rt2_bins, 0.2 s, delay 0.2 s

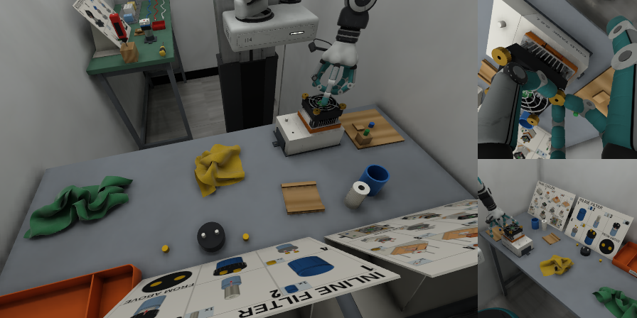R 419 157 151, 21 -20 -96, 34 93 -12, 15, tips 0 -15 132, 89 -29 145, 9 12 131, -8 14 133, -89 -29 145. Base. Camera 979 -234 578, -64 9 -76, 20 98 -6

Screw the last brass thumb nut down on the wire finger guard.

0 128 128 128 149 116 51 255 128 128 128 128 128 128 128 128 128 127 127 127 128 128 128 128 128 128
